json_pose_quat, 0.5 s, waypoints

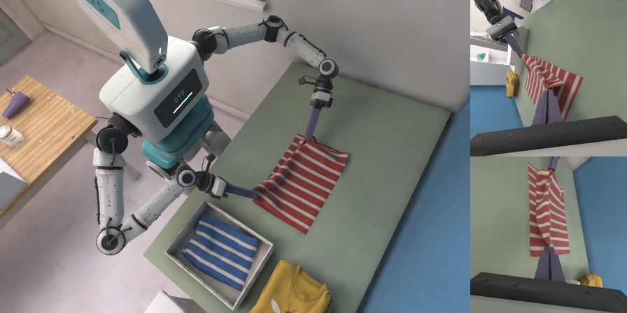R 450 -84 62, 69 39 -62, 72 -20 67, 2. L 498 231 65, 14 -82 -56, -40 48 -79, 2. Base. Camera 770 -321 1004, -43 30 -85, 80 57 -20
{"right": {"position": [0.450, -0.084, 0.062], "rotation": [0.107, 0.649, 0.622, 0.425], "gripper": 0.002}, "left": {"position": [0.498, 0.231, 0.065], "rotation": [0.036, 0.212, -0.858, 0.467], "gripper": 0.002}, "base": [0.000, 0.000, 0.000]}

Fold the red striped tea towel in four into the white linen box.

{"right": {"position": [0.448, -0.077, 0.058], "rotation": [0.103, 0.641, 0.627, 0.430], "gripper": 0.000}, "left": {"position": [0.498, 0.232, 0.057], "rotation": [0.037, 0.212, -0.858, 0.467], "gripper": 0.000}}
